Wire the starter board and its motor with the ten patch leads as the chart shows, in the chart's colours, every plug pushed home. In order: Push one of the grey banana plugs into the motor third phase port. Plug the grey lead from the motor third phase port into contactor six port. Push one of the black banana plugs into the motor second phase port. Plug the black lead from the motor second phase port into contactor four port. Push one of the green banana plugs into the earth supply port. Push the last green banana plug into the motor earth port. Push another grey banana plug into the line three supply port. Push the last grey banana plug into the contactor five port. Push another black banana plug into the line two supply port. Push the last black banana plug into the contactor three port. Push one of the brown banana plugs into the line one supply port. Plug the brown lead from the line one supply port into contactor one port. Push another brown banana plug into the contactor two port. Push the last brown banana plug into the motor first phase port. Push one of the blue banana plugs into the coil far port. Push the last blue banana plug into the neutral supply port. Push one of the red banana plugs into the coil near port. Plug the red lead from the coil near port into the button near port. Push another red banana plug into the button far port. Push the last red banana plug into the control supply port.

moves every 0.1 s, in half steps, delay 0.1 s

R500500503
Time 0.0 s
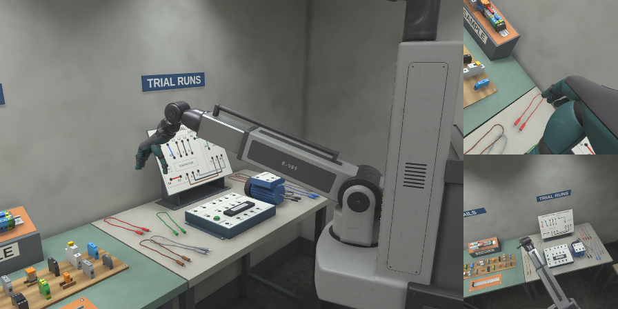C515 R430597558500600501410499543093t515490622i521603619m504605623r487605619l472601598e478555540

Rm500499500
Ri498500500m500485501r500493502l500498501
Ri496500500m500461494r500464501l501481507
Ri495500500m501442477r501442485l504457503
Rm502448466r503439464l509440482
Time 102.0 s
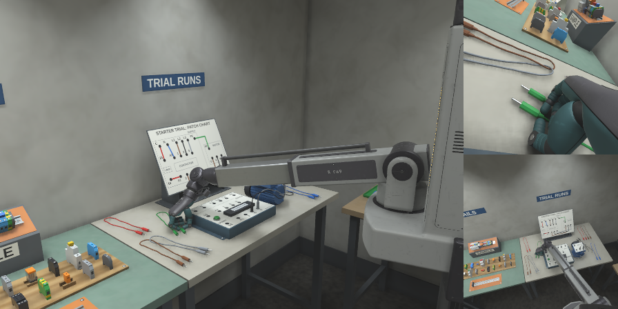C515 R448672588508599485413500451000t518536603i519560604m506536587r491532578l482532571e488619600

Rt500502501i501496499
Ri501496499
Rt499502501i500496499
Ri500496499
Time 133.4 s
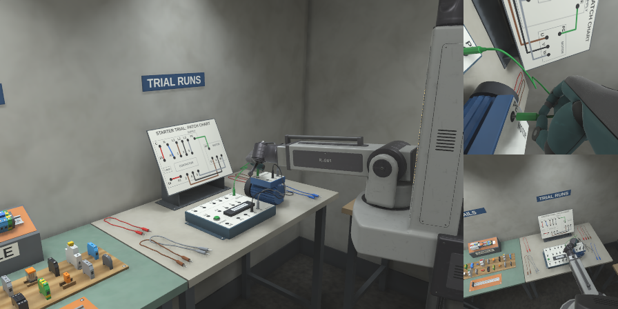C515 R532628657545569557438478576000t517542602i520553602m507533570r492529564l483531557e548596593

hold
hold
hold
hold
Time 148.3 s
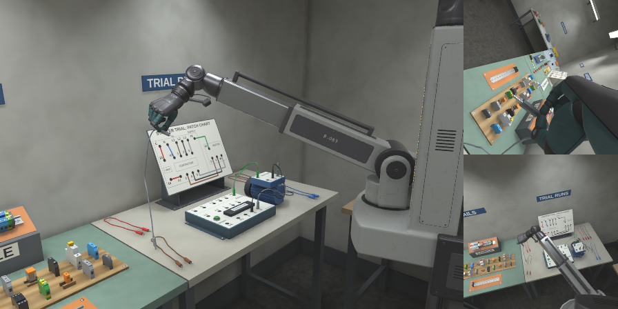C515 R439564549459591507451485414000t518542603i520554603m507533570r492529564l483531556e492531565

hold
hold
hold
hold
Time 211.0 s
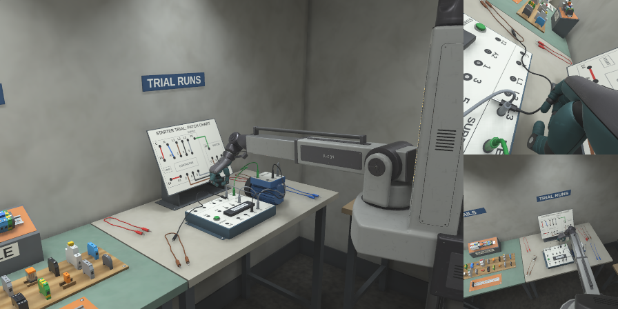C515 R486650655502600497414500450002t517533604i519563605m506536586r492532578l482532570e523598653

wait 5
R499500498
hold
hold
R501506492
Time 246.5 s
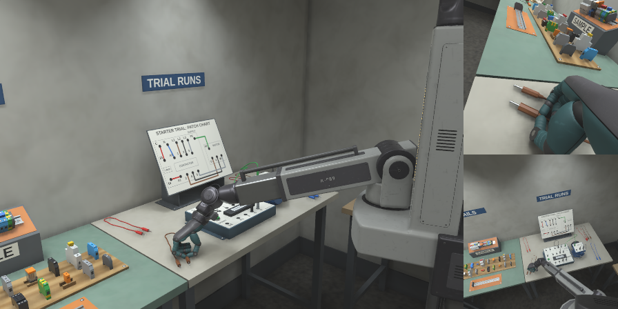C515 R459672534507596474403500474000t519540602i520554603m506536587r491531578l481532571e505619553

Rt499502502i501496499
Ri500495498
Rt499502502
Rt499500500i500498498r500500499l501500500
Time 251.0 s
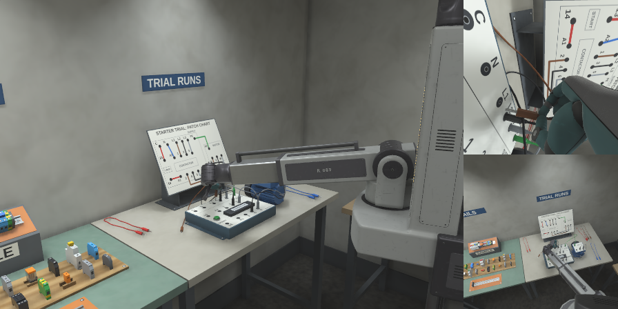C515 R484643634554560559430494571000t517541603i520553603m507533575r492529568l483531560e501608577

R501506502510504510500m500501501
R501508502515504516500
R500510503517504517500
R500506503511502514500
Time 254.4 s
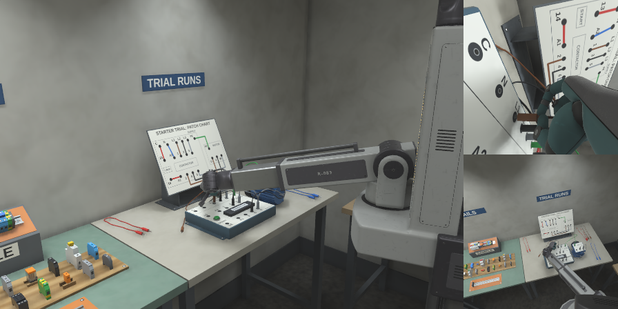C515 R482650631544569558437478574000t516543601i522553603m507533570r492529564l483531557e503614574

R504518505t504513492i501484487
R503520503i503484487m500499500
R503522503m500500499r500500499l501501500
R503522503
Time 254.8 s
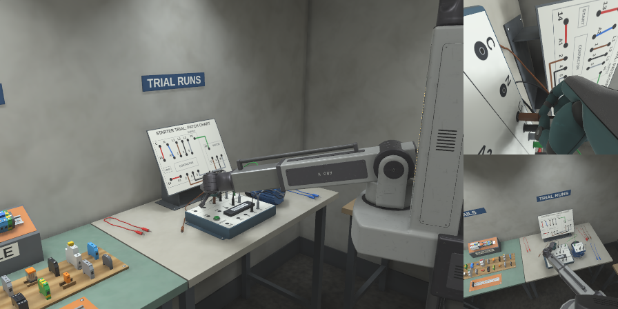C515 R482651631543569558437478574000t514544600i520553602m507532571r492529564l482530557e503615574

R503518503
hold
hold
R503504503t505510495i503487490m500500501r499500500l501500501
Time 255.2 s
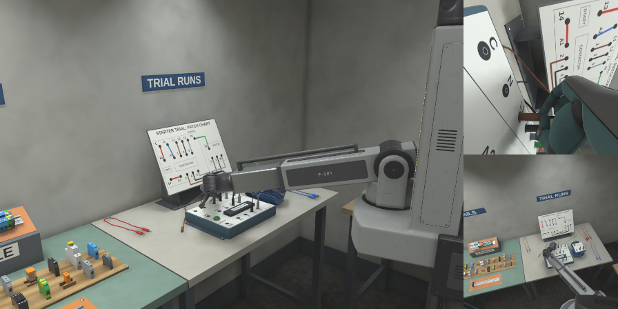C515 R482652631543569558437478574000t514544600i520553602m507533570r492529564l482531557e502616574

R501494502t504500500i501497497m500501507r500500504l500500502
R501492502t503490504i498509502m500502512r499501511l501499509
R501492502t503486504i498514503m500503513r500501508l500501512
Rt502485503i498515503m500503509
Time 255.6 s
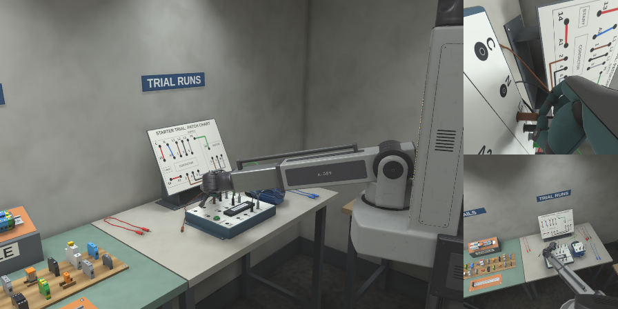C515 R482651631544569558437478574000t517539602i519557603m507534579r492529571l483530562e503615574

Rt501489502i499508501m499502506r500501503
R498500501t500497500m499502505r500501503
R497496500i500499500m499502505r499501503l500501502
R496488498l500501502
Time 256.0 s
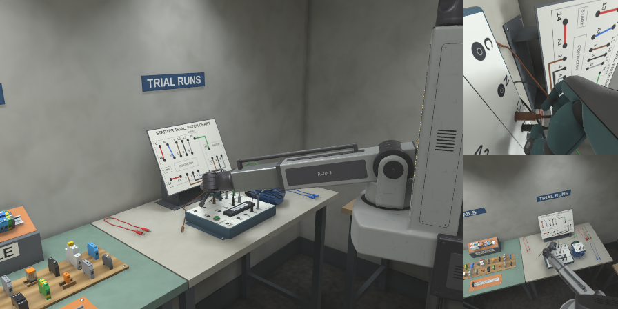C515 R482650631544569558437478574010t518527604i518568605m506536587r492531577l482532569e503614574

R495480494m500501502
R491472489m500500499
R486466486498498501500t500501500i500498500m500499498
R475462472491492502500t500505500i500496499
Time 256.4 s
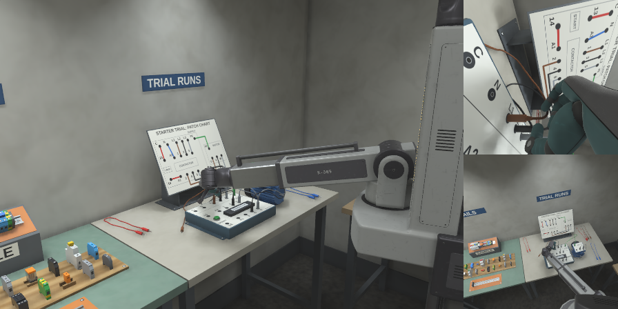C515 R480645629544569558436478574009t518528604i518567605m506537589r491531578l481532570e502611572

R465462459484484503500t500502499m500499498l501500500
R459478453469472507500t500508497i501492496m501498496r501499497l501499498
R457498453456460510500t500501500i500498500m501500500r501500500l501500501
R455512454451454509500t500501500i500498499m500500501l501500501
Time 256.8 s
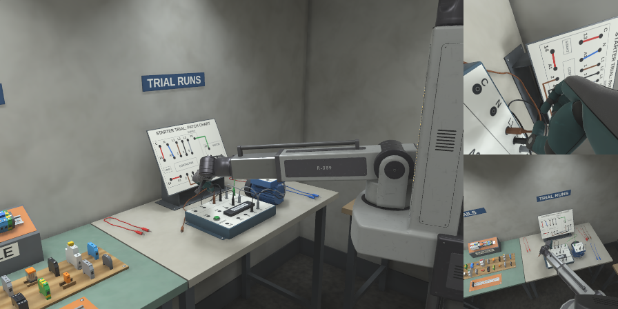C515 R473639621535577553428486568002t518532603i518562604m506536586r491531578l482532570e501600569

R456518456449454510500t501506498i501494497m500500498r500499497l501500499
R456520456449452513500t500500501i500502501m500501501r499500500l500501501
R456522458449452513500m500501501
R455526460448454512500
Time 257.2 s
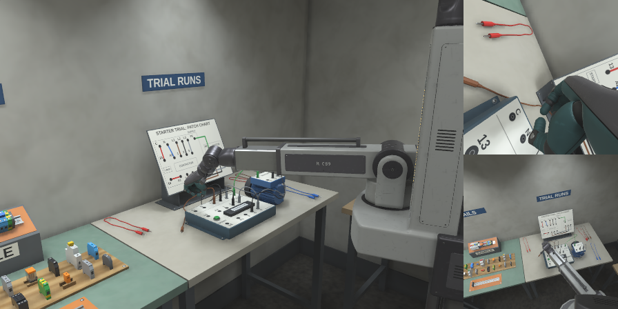C515 R462644608513595527408502538000t518536603i519559603m507536585r491531577l482532569e505594576

R456532461448454512500
R458538464449454513500t500499500
R462542466453458512500
R473548476468472508500
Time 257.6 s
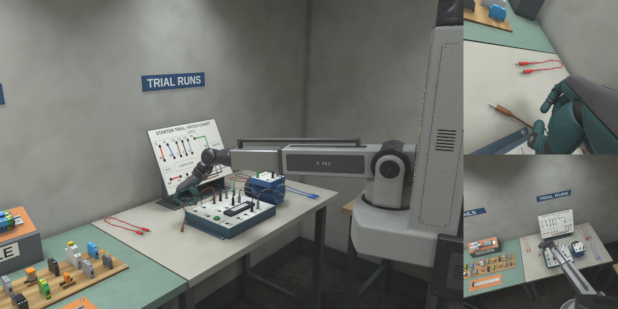C515 R452651598502600494400502504001t518534604i519563605m506537587r491531578l481533570e502598591

R486550486483488504500
R494534492
R499514498
hold
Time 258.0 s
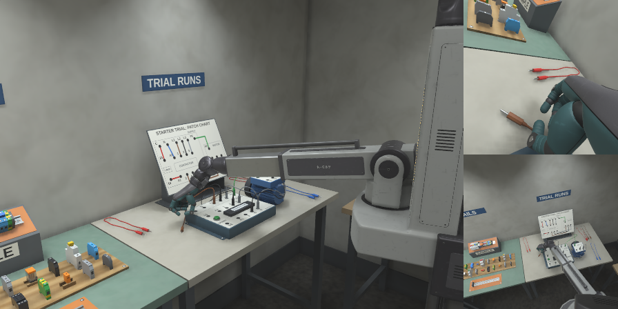C515 R449659595501598483400500495001t518533604i519563605m506537587r491531578l481533570e498607596

hold
R499518496500498500500
R498534491497498500500
R498540491
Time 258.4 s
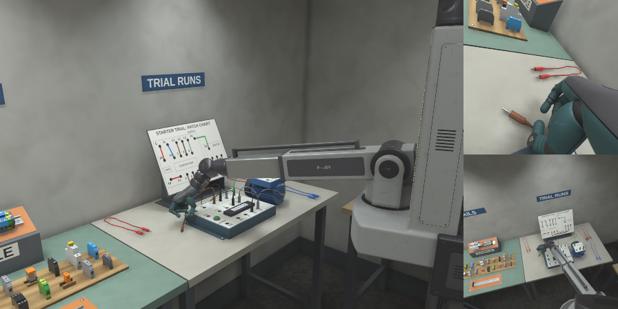C515 R449662594501598482400500494001t518533604i519563605m506537587r491531578l481533570e498609596

R499538493
R500536497
R500530500
R501524502
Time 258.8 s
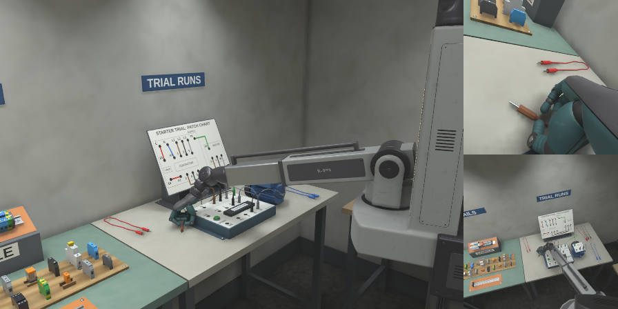C515 R449669592501598481400500494001t518533604i519563605m506537587r491531578l481533570e498616595

R503526503t499501500i500498499
R502518506498498501500t498504500i500495499
hold
Ri500497500
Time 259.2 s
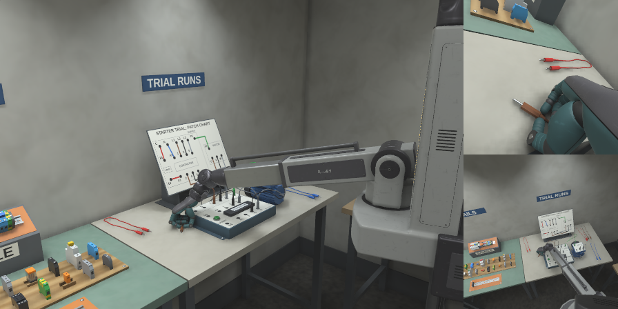C515 R449672592502598482400501494000t519537602i519559603m506537587r491531578l481533570e497618595

Rt498499502i500499501
Rt498498501i500499500m500499499r500500499l501500500
Rt499501500i501496499m500498496r500499496l501499497
Rt499503499i501494498l502499496
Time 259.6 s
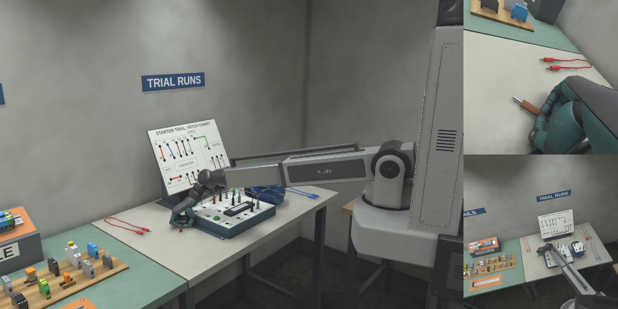C515 R449672592502598482400501494000t519539602i519557603m507536586r491531578l482532570e497618595

R504508505m500498496r500499496
R504502505t499503499i501495498m500498496r500499496l502500496
R504496505t499503500i501495498m500498496r500499496l502500496
R502486506t499503499m500499496r500499496
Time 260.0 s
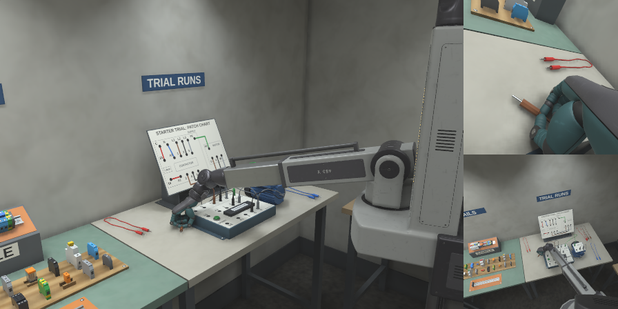C515 R449672592502598482400501494000t520542601i520554602m507534581r491530574l483531565e497618595

R502474506t499504499i501495497m500499496r500499496l501499496
R504468505i501494496m500499496r500499496l500499496
R503470503m500499496r500499496
Rt499502499i500496497m500499496r500499496l500500497
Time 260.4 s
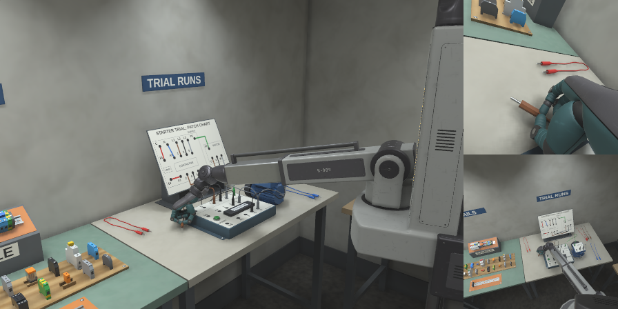C515 R449667592502598482400500494000t519542602i521554603m507532576r492529569l483530560e498615595

R500494503t499500500i500497498m500500497r500500496l501501499
Rm500501500r500501498l501501502
R500500500t499501500m500501502
Ri500497498r500501500l500500504
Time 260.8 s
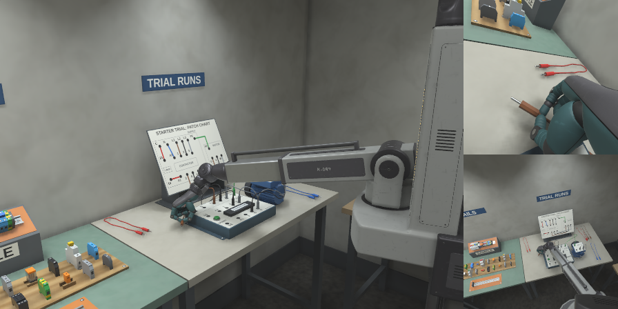C515 R449666593501598482400500493000t519541602i520554603m507532573r492529567l483531558e498613596

Rm500501502
Rr500501500
R500500500
Rm500500501r500500499
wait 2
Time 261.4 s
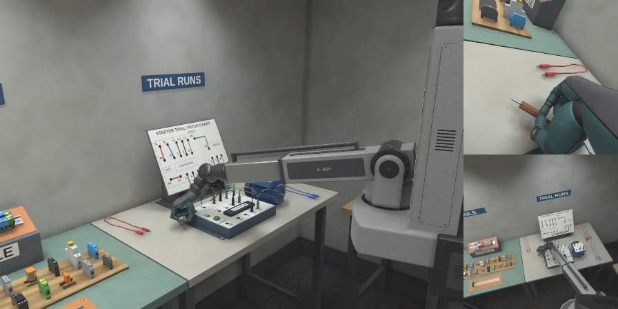C515 R449666592501598481400500493000t519541603i519554603m507533576r492530569l483531561e498613595

R508476507500502500500
R517454512506504498500
R538446521521514494500
R555450530536524487500
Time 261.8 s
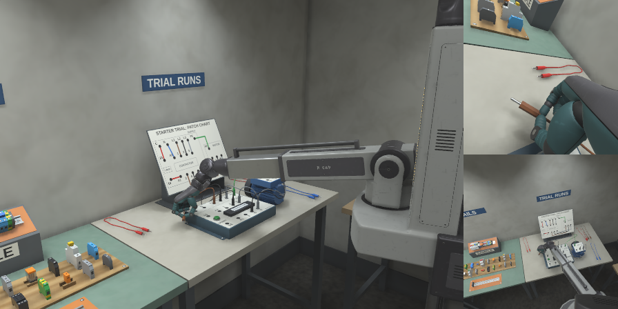C515 R452660594502599485400502496000t518541603i519554603m507533576r492530569l483531561e500609595

R566456534545530482500
R569460537551534480500t500502499m500500499r500500498
R570464539553534480500t500503499i501496497m500500498r500500497l501500499
R571468540553534480500t500504498i501495497m500500496r500499496l501500498
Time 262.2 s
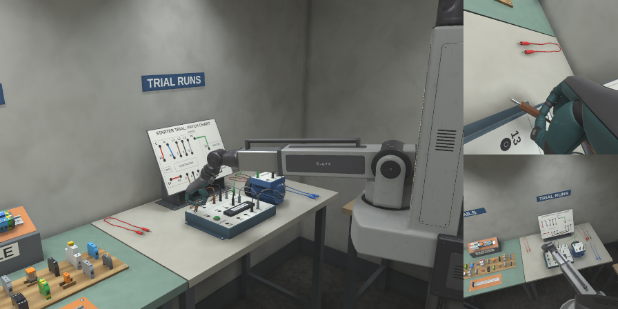C515 R467650603514598516403511521000t518541603i519554603m507533576r492530568l483531561e509597583

R570472539552534481500i501494496l501500498
R571474540553536480500t500505498m500500496r500500496l501500498
R571476543553536480500
R571480543553534480500
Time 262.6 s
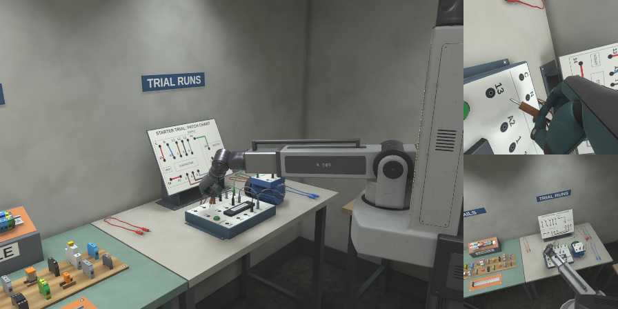C515 R483644612535583544414510550000t518542603i520554603m507533571r492529565l483531558e514595571

R569488544547530482500r499500498
R563496539539524484500
R547516529522516490500
R527530517
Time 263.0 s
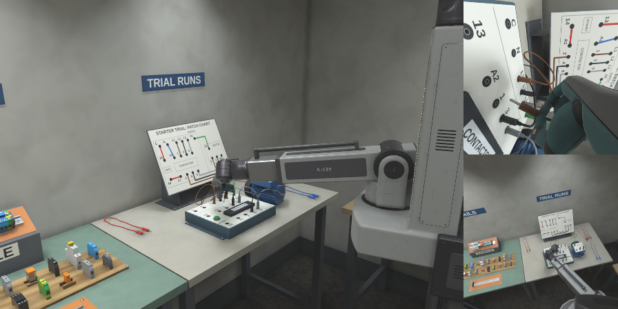C515 R498641621553563558426500567000t518542603i520554603m507533571r492529564l483531557e516602566

R510526510503502497500t500503498
Rt500501499i501497498l500500501
Rm500500502r499500500l500500503
Rm500500504r500500502l501500504
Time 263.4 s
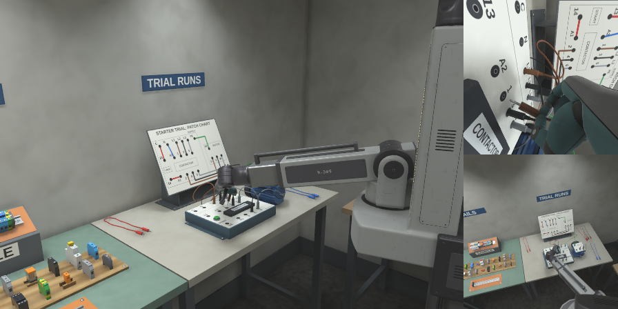C515 R500645622554560558427499569000t518541603i520554603m507533571r492529564l483531557e517607567

Rt499502500m500500504
R501502502501500502500m500500503r500500502l501500503
R501508502503502507500m500500502
R501512502507504512500m500500502l501501502
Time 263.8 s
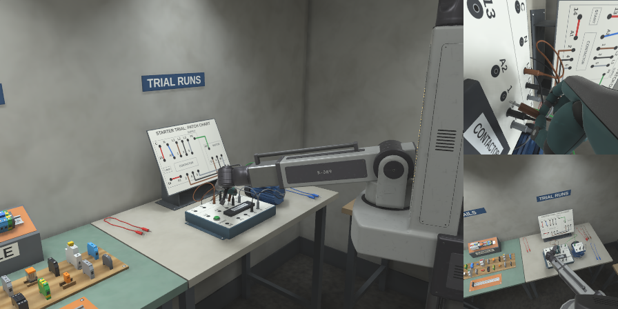C515 R500645622554561559427498569000t518541603i520554603m507533575r492529568l483530560e518608567

R501512502
R501512502i500497498
R500510503
R498508501
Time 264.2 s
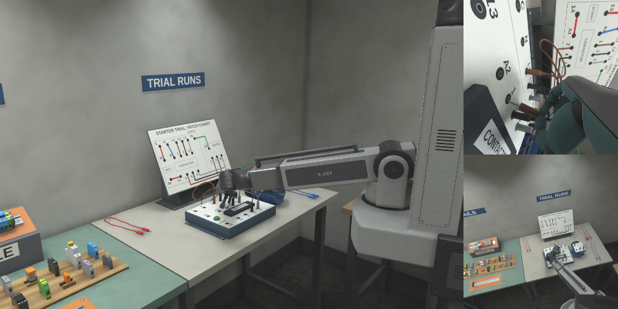C515 R500648622552561559429493570000t518541603i520554603m507533576r492529569l483531561e519611566

R498508501
R497506500498500501500
R493500495495500504500
R490496490492500506500
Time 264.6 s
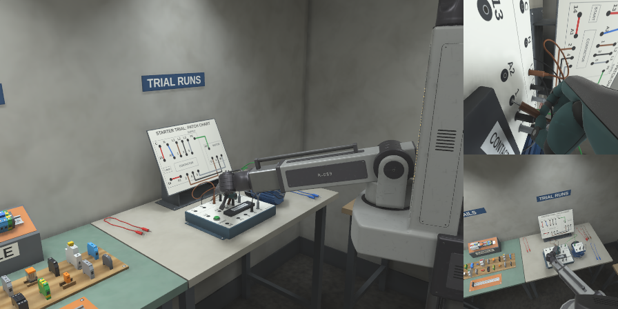C515 R500649622552562559429493570000t518541603i519554603m507533576r492529569l483531561e519612566

R488498489492500506500
R488500489492500506500
R488504489491500508500t501502499
R488508489492500506500t502503498i501495497m500500498r500500497l501500500
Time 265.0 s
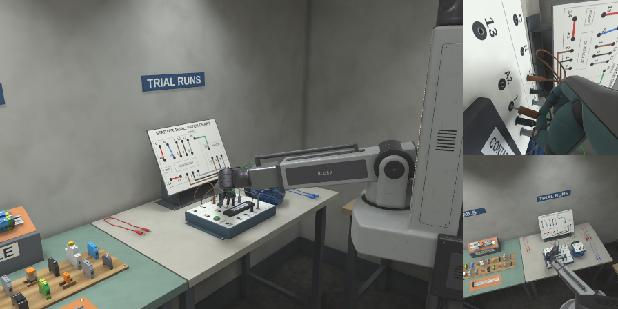C515 R498648619548568555429493570000t516541603i519554603m507533576r492529569l483531561e518609566

R493514495495500504500m500500497l501500499
R500516503t503503499i502494496m500499496r500500496l501500498
R502516506t503504499i502493496m500500496r500500496l500500498
R502514506i501493496r500500496l500500498
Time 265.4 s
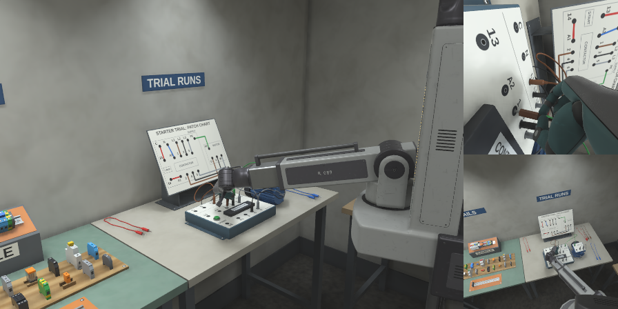C515 R497649618546571553429493570000t516542601i520555603m507533573r492529567l483531559e518609566

R501510502m500500498
R499510498
hold
hold
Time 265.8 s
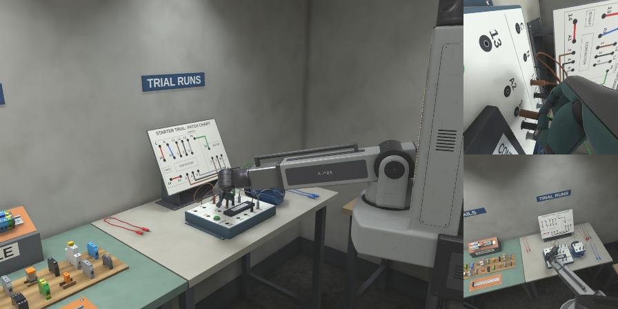C515 R496650618546571553429493570000t516543601i519554603m507533571r492529564l483531557e518609565

R501508502
hold
hold
hold
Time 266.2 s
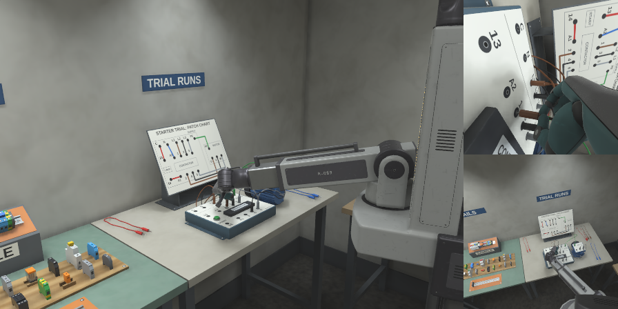C515 R496650618546571553429493570000t516543601i519555603m507533571r492529564l483531557e517609565

R503512503t503505499i502492495
R503518503t504510495i503487490m500500501l501500501
R503522503t504513493i504485488
R501524504m500500499
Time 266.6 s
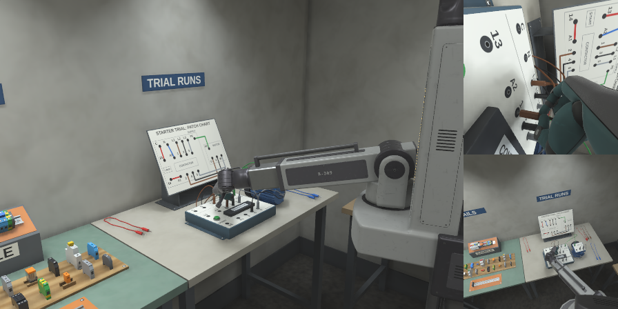C515 R496650618546571553429493570000t515544600i520554602m507533571r492529564l483531557e517610565

R503526503m500500499l501500500
R503528503
hold
hold
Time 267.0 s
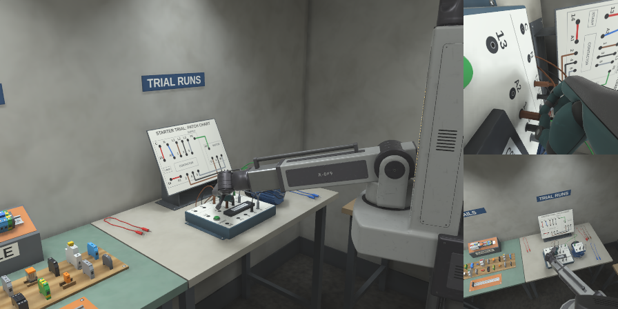C515 R496652618546571554429493570000t514545599i520554602m507533570r493529564l483531557e517611565

R503506503t505510495i503487491m500500501r499500500l500500501
R501494502t504500501i501497497m500502505r499500504l500501504
R501492502t502490504i499509502m500501511r499501510l500501508
Rt501485504i498513503m499503514r499501507l500500508
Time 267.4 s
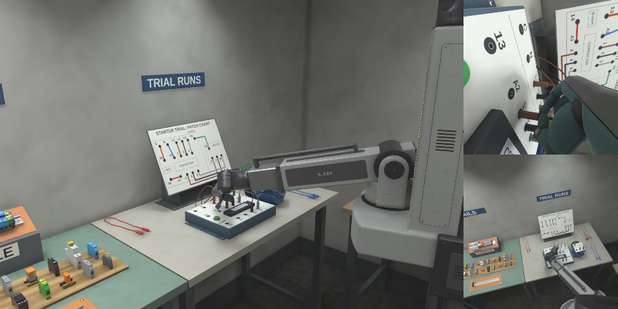C515 R496651618546571553429493571000t517543601i520554602m507533573r492529567l482531559e517611565

Rt500487502i498514503m499503512r500501504l500500506
R500498503t501488503i499507502m499502508r500501503
R498498501t501496501m500503507r500501503l500501502
R497496500i500499500m500503506r500501503l500501502
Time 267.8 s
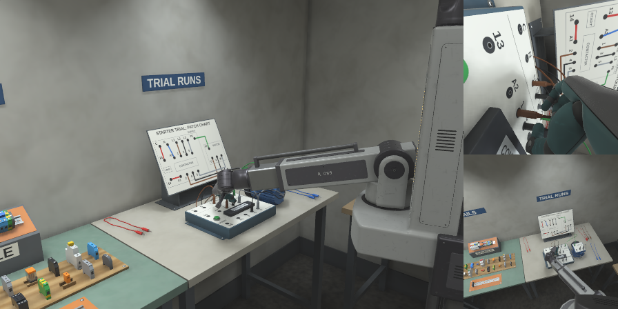C515 R496651618547571553429493570007t517529604i518568605m506535585r492530574l482531566e517610565

R494488499t500502499m500504504r500501503l500501502
R492480496l500501504
R491472492
R488466489t500501500i500498500m500499498
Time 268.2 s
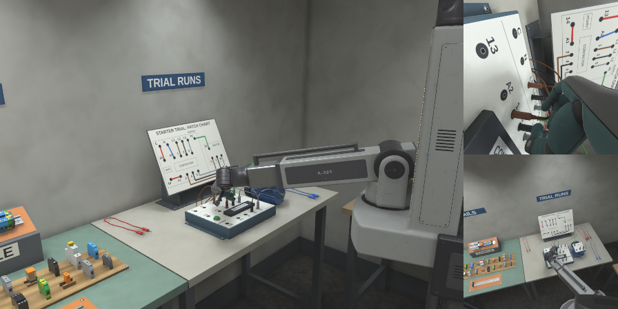C515 R495647617547571553429493570009t518528604i518567605m506539591r492532578l482532569e516608564

R487456487t500504500i500496499m500498497
R491450492m500498497
R509476511t500504498i500496498m500498497r500499499l501500500
R524506530t500499500i500499500m500499499l500500501
